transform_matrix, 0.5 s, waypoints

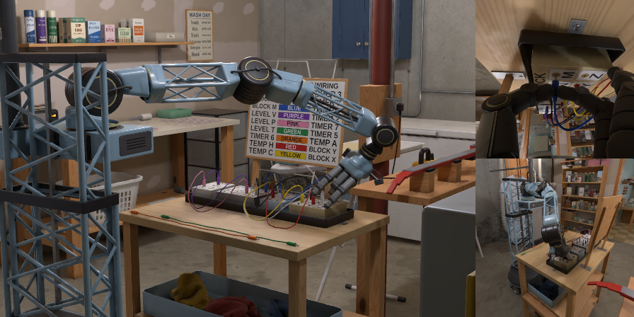R 743 -439 89, -3 59 -81, -100 5 7, 4, tips 0 -13 159, 30 94 176, 0 14 160, -30 95 176. Base. Camera -1437 -1426 607, 83 53 -16, 53 -85 -1
matrix: -0.083 -0.996 -0.031 0.743 -0.804 0.048 0.592 -0.439 -0.588 0.074 -0.805 0.089; gripper: 0.004; thumb: 0.000 -0.013 0.159; index: 0.030 0.094 0.176; middle: 0.000 0.014 0.160; ring: -0.030 0.095 0.176
base: 0.000 0.000 0.000

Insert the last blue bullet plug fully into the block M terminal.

matrix: -0.090 -0.995 -0.040 0.743 -0.803 0.048 0.595 -0.439 -0.590 0.086 -0.803 0.081; gripper: 0.000; thumb: 0.000 -0.002 0.151; index: 0.030 0.095 0.176; middle: 0.000 -0.005 0.148; ring: -0.030 0.095 0.177
